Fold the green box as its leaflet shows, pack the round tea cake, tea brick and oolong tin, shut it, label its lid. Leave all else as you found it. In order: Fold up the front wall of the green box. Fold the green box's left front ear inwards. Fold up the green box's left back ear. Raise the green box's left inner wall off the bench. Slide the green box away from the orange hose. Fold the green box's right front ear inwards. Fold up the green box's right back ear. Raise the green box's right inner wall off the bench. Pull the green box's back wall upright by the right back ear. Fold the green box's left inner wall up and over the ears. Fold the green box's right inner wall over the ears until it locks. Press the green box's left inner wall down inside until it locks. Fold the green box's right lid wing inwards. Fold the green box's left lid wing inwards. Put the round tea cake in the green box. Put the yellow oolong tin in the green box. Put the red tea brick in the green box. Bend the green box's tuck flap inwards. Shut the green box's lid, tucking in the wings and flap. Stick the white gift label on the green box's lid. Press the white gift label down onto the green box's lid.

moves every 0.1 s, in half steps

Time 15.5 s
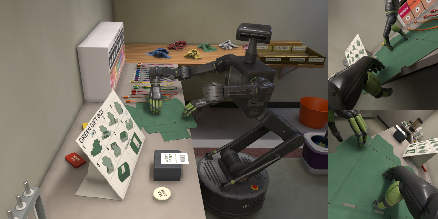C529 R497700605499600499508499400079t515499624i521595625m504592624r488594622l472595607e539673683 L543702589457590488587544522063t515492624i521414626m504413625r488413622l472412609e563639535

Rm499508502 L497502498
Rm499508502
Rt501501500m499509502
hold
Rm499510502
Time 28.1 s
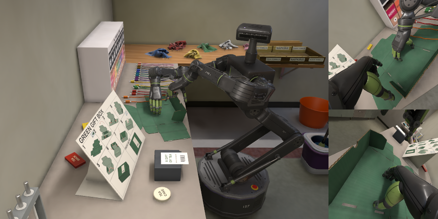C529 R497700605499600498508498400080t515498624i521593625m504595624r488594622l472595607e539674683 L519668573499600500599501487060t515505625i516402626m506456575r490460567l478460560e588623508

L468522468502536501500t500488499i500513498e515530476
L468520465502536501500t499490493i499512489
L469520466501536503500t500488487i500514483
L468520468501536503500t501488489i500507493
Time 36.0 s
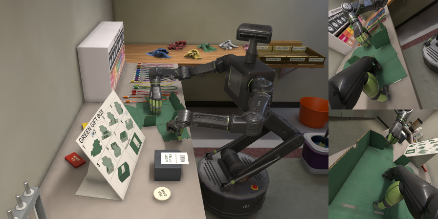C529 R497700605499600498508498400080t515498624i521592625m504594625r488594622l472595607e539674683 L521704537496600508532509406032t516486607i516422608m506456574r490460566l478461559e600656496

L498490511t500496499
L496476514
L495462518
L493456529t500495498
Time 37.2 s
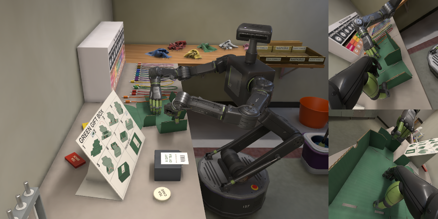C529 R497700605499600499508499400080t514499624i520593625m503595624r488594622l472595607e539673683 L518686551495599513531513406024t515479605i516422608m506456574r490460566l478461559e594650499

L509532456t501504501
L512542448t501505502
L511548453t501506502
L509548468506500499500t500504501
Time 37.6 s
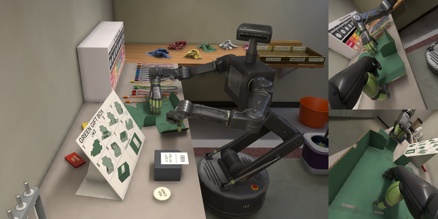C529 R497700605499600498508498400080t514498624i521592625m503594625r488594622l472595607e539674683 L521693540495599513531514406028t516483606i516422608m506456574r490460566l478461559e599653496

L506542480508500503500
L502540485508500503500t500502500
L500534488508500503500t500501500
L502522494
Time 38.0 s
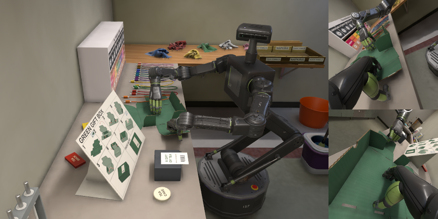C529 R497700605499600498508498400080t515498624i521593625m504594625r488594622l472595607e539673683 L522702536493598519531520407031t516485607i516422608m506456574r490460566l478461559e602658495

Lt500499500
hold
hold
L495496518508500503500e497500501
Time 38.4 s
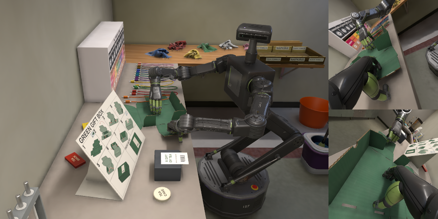C529 R497700605499600498508498400080t515498624i521593625m504594624r488594622l472595607e539673683 L522702536493598519531520407030t516484607i516422608m506456574r490460566l478461559e603659495

L492494535517500504500e496506502
L490488541520500506500e496508502
L489478540519500507500e496508502
L490458539517500506500
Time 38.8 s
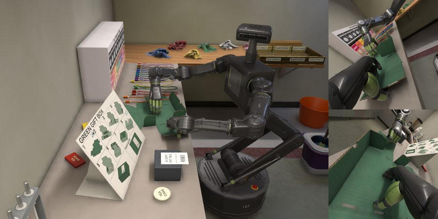C529 R497700605499600498508498400080t515498624i521593625m504594624r488594622l472595607e539674683 L520699544489594532530534411030t516484607i516422608m506456574r490460566l478461559e602660495

L490440539514500504500
L487430546
L486428555
L484436566
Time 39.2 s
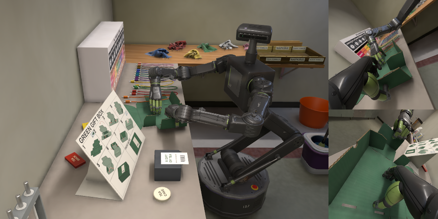C529 R497700605499600498508498400080t515498624i521593625m504594624r488594622l472595607e539674683 L518687553487592538529540413030t516485607i516422608m506456574r490460566l478461559e599657497

L482446574e466472516
L478458583
L477474592t500496498
L476492594r500501499
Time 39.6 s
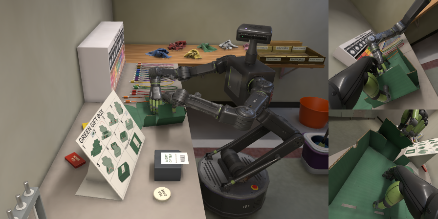C529 R497700605499600498508498400080t515498624i521592625m504594625r488594622l472595607e539674683 L513675571487592537529539413031t516485608i516422608m506456575r490460567l478461559e589652502

R500520507t500504500i500497500m500498501r500492500l500493503 L476502587t500498499
R501494513504498498500t501510501i500494501m500496501 L486502552t500499499
R505468522t501516501i500490501m500494501 L498500511
R513460544500494500500t501518500i500491500m501493500 L512490458e525494480
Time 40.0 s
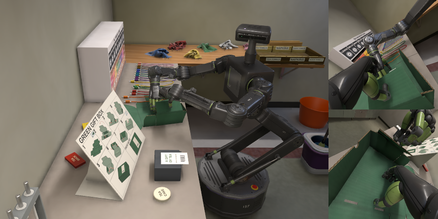C529 R497697607500600500509500400067t515506625i521587626m504591625r488587622l472589609e538672684 L509675583488592538529540413028t516483606i516422608m506456574r490460566l478461559e584652506

R520470565500488500500t500514499i500492499m501495499r500498500l500498500 L525482419t500501500e546492465
R515486562500490500500t499499499i500498499m500494500r500493500l500495500 L524486421
R507496530t499506500i500489500m500488501r500488500l500490500 L512494463t500502500
R502500508t499508500i500488500m500488500r500488500l500490500
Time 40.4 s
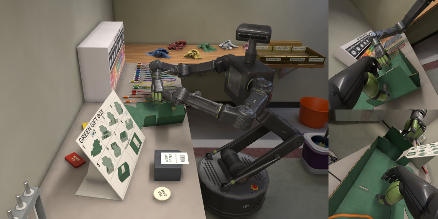C529 R500694618500600500515500401050t515516625i521579625m504583625r488580622l473583610e540672692 L514673569487591538529540413029t516483607i516422608m506456574r490460566l478461559e591651500

Rt500510500i500488500m500488500r500488500l500490500 Lt500502500
Rt500503500r500495500l500491500
Rt500502500m500495500r500495500l500497500
R505498508500498500500t500499500m500498500l500497499 L505496492
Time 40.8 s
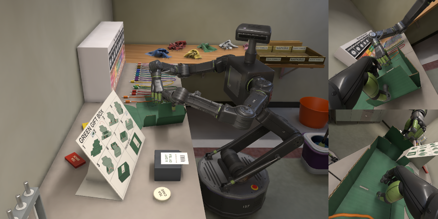C529 R499694618500600500515500401030t515524625i521568625m504571625r488570622l472572610e540672692 L513673569487592538529540413030t516485607i516422608m506456574r490460566l478461559e591651501

R510496530500494500500t501507498i500496499m500498499 L513494465
R513494551500492500500t500501500i500499500m500499500l500498500 L519486444500498500500
R518494566500490500500t500506499i500497500m500498500 L518460445498496499500
R519494574500486500500t501509498i500496499m500497500 L510444461493492496500t500499500
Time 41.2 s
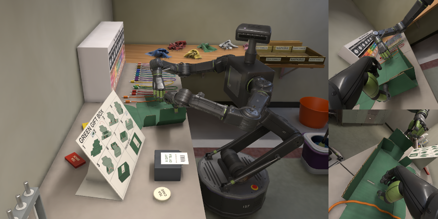C529 R502693628500600500521500402024t515528624i521566625m504569625r488568622l472570609e542673699 L516669559487592538530540413030t516485607i516422608m506456574r490460566l478461559e596651497

R518494580500486500500t500499500i500502500m500498500 L499456497485482493500
R515496569500488500500 L490474527479474492500e494458506
R509498539 L489484536478472491500e485454512
L491488530481476493500e484460514
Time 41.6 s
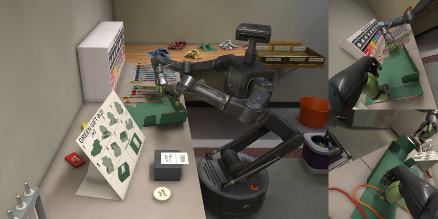C529 R505692641499600500529500404024t515528624i521567625m504567625r488568622l472570610e546673708 L515662561488597523547526416030t516484607i516422608m506456574r490460566l478461559e595642498

L495492516489486495500t500501500
hold
hold
hold
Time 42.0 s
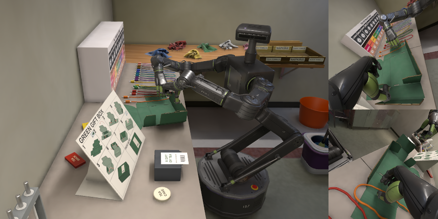C529 R505692641500600500529500404025t515527624i521568625m504567625r488568622l472570610e546673708 L514662562489598517553521418030t516485607i516422608m506456574r490460566l478461559e594639500

hold
hold
L505498503
hold
hold
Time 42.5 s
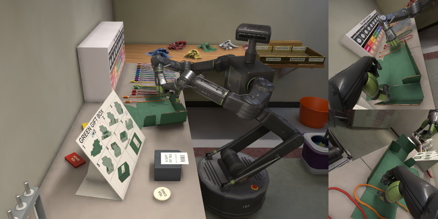C529 R505692641500600500529500404025t515527624i521568625m504567625r488568622l472570610e546673708 L515662563489598518553521418030t516485607i516422608m506456574r490460566l478461559e594639499

hold
Lt500500502i499498503m500500502
Lt502505510i500491512m499498516r500501508l501501502
Lt501514515i502477515m498486536r499498529l502503517
Lt499523514i504479513m498455547r496466553l498485542
Lt497521506i505485505m499441534r496439547l493450545
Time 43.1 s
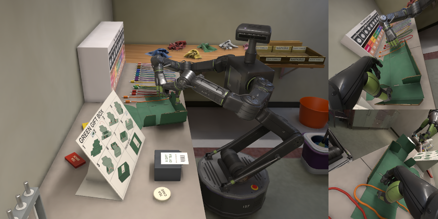C529 R505692641500600500529500404025t515527624i521568625m504567625r488568622l472570610e546673708 L515662563489598518553521418061t517498622i517400624m504443610r489458596l480464578e594639499

Lt501513501i503497501m500451515r499441526l492437527
Lt500504499i502498499m500478502r501465504
Lt500502500m500492500r501486498l499477493
Lt499502500m500497500r500492499l500491495
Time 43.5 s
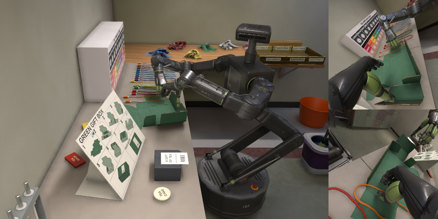C529 R505692641500600500529500404025t515527624i521568625m504567625r488568622l472570610e546673708 L515662563489598518553521418096t516511623i521399626m504396626r488399622l472402606e594639499

hold
Lt500501500
L503498502500498500500t499492502i500501500m500504500r500504500l500505503
L509498515497486498500t500484502i500509500m500512500r500512500l500511505
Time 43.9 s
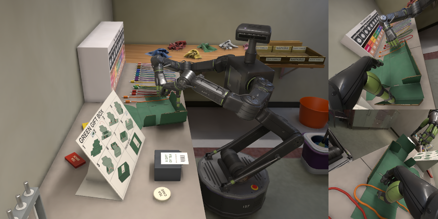C529 R505693641500600500529500404025t515527624i521568625m504567625r488568622l472570610e546673708 L515662563489598518553521418096t515511623i521400626m504395626r488394622l473400605e594639499

L517498532494474494500t500487501
L522498540493468493500t500490500m500511500r500511500l500510503
L522498540493466493500i500507499m500511500r500511500l500511501
L520498539494466491500i500510500m500511500r500511500l500511500
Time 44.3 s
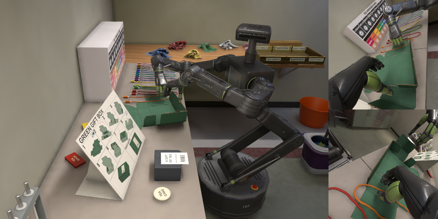C529 R505692641500600500529500404025t515527624i521568625m504567625r488568622l472570610e546673708 L518662569491599511569514429073t515496627i521408626m504407626r488407622l473413610e595633500

L519500538494468491500t500499498i500510500m500512500r500511500l500510499e491458518
L519500541494466491500t500493499i500511500m500512500r500511500l500503500e485456524
L519500541494466494500t500490500i500511500m500512500r500511500l500504500e481464526
L521504542494466494500t500489500i500505500m500506500r500505500e479464529
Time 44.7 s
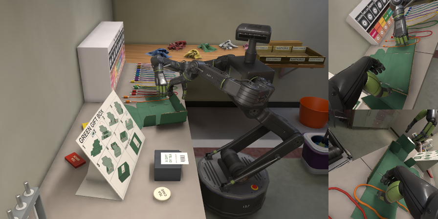C529 R505692641500600500529500404025t515527624i521568625m504567625r488568622l472570610e546673708 L523662579496600504587506451051t515490624i521423626m504424626r488423622l473423609e592624505

L519506541496466495500t500489500i500505500m500504500r500504500e478462535
L518506542497464498500t500498499i500503499m500502499
L518510542497464501500t500495499i500506499m500503499
L518514542499464502500t500499500i500501500m500501500
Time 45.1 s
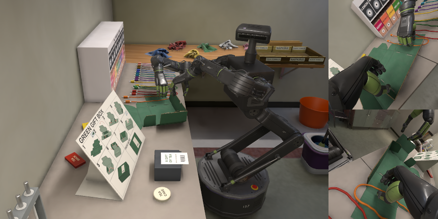C529 R505693641500600500529500404025t515527624i521568625m504567625r488568622l472570610e546673708 L526665588497600500597503475038t515482624i521429625m504429625r488427622l473426609e587616513

L518516542500464504500t500495500i500502500m500501500
L517516544501466506500t500498500i500498500m500499500
L516518546501466506500t500498500
R503510499500498500500 L515526543501466506500
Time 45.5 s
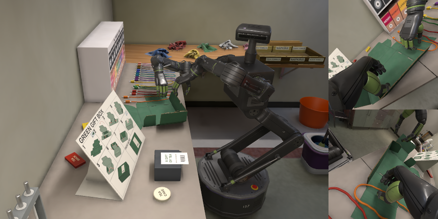C529 R505693641500600500529500404025t515527624i521568625m504567625r488568622l472570610e546673708 L530669598494600499600506502035t515479624i521429625m504429625r488427622l473426609e579611526

R503522499500494500500 L512530541500466507500e463484574
R502526497500492500500 L507538533501472506500e467494567
R502524497500494500500 L499542523501480503500
R504518498 L495546511502488501500
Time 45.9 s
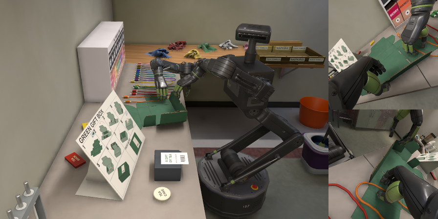C529 R505698641500600500533500406025t515527624i521568625m504567625r488568622l472570610e546675707 L531678606491600498597509522035t515478624i521428625m504428625r488427622l473426609e572610539

R503510499 L491544499
R501504498 L490544496
L490542496500500500500
L493528496
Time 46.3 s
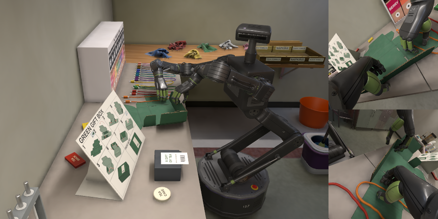C529 R505700641500600500533500406025t515527624i521567625m504567625r488568622l472570610e546676707 L528688606491600498596509525035t515478624i521428625m504428625r488427622l473426609e567616541

Rt500499500
hold
Rt499499501i501500501
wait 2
R503502499
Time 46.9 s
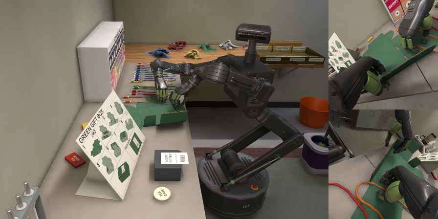C529 R505699641500600500533500406025t515527625i521567626m504567625r488568622l472570610e546676707 L528689605491600498596509525035t515478624i521428625m504428625r488427622l473426609e567617541

R503502499500498500500t499499500 L501496498
Ri500501500
L501498498
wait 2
Rt499506500i500494500m500496500r500494500l500495500 Lt500496500i500504500m500504500r500506500l500505500
hold
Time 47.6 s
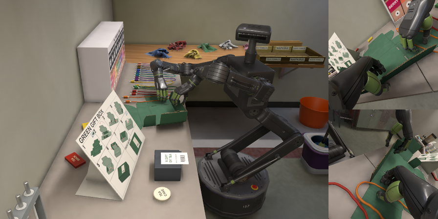C529 R505699641500600500534500406025t515527625i521567626m504567625r488567622l472569610e546676707 L528689605491600498596509525034t515478624i521429625m504429625r488428622l473427609e567617541

Rm500495500r500494500l500494500 Lt500496500i500504500m500504500r500506500
Rt500507499i500493499m500495500r500494500l500494500 L501498498t500496500i500504500m500504500r500506500l500505500
Rt500507499i500493499m500495500r500494500l500494500 Li500504500m500504500r500506500l500505500
Ri500494500m500495500r500494500l500494500 Lt500497500i500504500m500504500r500506500l500505500
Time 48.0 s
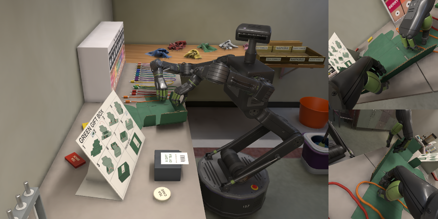C529 R505699641500600500534500406012t515532625i521558625m504560625r488559622l472561610e546676707 L528689605491600498596509525023t515472624i521434625m504434625r488436622l473433609e567617541

Rt500506499i500496500m500495500r500494500l500494500 Lt500497500i500504500m500504500r500506500l500505500
Rt500506500i500496500m500495500r500494500l500494500 Lt500496500i500504500m500504500r500506500l500505500
Ri500495500m500495500r500494500l501494500 Li500504500m500504500r500506499l500505500
Rt500506500i500495500m500495500r500494499l501494500 Lt499496500i500504500m500505500r500506499l500505500
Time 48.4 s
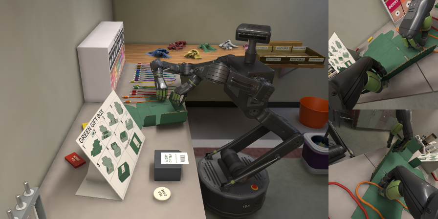C529 R505699641500600500534500406004t515535625i521554625m504555625r487552622l472555610e546676707 L527689605491600498596509525016t516469624i521438625m504439625r488443622l472439609e567617541

Rt500508499i500495499m500495500l501495499 Lt499496500i500504500m500505500r500505500l500505500
Rt500508499i500495499m500495500r500497500 Lt500496500i500504500m500505500l500506500
Rt500509499m500494500 Lt500496500i500504500m500505500r500502500
Rt500508498i499497499m500498499 Lt500496500i500505500m500505500
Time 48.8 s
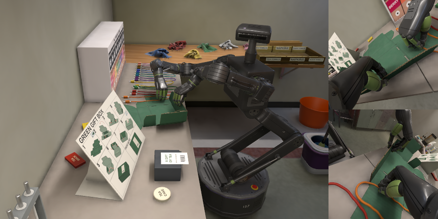C529 R505699641500600500534500406000t515538626i522550625m504551627r487547622l473549609e546676707 L528689605491600498596509525005t515465624i521444625m504445625r488448622l472446609e567617541

Rt501513496i499494498m500496498 Lt500497500i500505500m500504500
Rt501516495i499493497m500495497 Lt500501500i500505500m500503500
Lt501495498i500501499m500500499l500502500
Lt501490497i500502499m500501499r500501499
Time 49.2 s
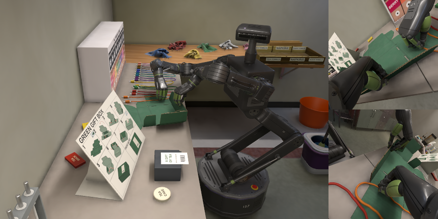C529 R505699641500600500534500406000t515539626i522549625m503551626r487547622l473549609e546676707 L528689605491600498596509525001t515465625i521448626m504448626r488449622l472447609e567617541

R502500501 Lt501489497
R501492503 Li500503499m500502499l500502500
R501480503 Lt501492498m500503499
R499466502
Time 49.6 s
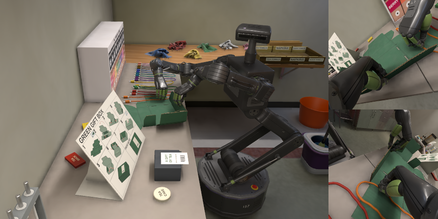C529 R505698641500600500534500406000t514542625i522548625m503550626r487547622l473549609e546675707 L527689605491600498596509525000t515462624i521447625m504447625r487448621l472449609e567617541

R496460500
R494458498
R497464498
R501480498t502501499i499502500m501501499r500504500l500504500
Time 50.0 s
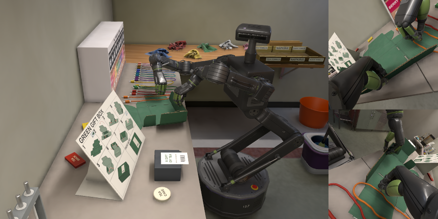C529 R503690642500600500534500406000t513543625i522548625m503549626r487547622l473549609e544671706 L527689605491600498596509525000t515462624i521447625m504447625r487448621l472450609e567617541

hold
Rt502502499i499501500
Rt502505499i499498500
Rt502506498m500499499
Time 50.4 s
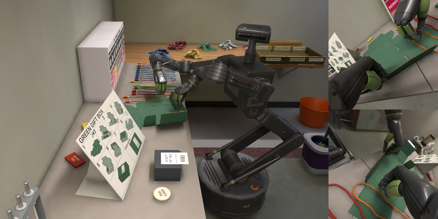C529 R503689642500600500534500406000t514542625i521551625m504551625r487551622l473553609e544671705 L527689605491600498596509525000t515462624i521447625m504447625r487448621l472450609e567617541

hold
R502500497t502504499m500499500
hold
R502498497i500498499
